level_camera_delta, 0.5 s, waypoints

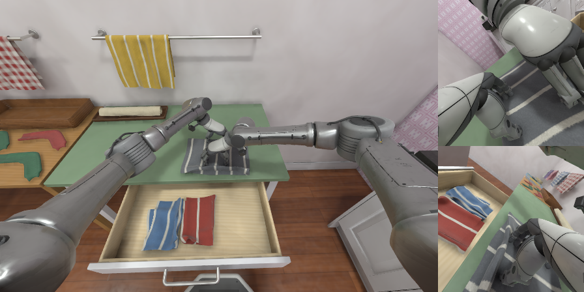R -15 609 473, -1 100 0, -100 -1 5, 66, tips 12 10 134, 25 92 135, 6 92 135, -11 92 132. L -8 609 598, 0 100 0, -100 0 6, 66, tips 12 -9 134, 25 -92 136, 7 -92 135, -11 -93 131. Base. Head 0 46. Camera 1426, 0 72 69, 100 0 0

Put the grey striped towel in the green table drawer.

R500503500500500500501t500500500i500500500m500502501r500500500 L499503500500500500501t501499500i500499500m499499500r500500500 B500500500
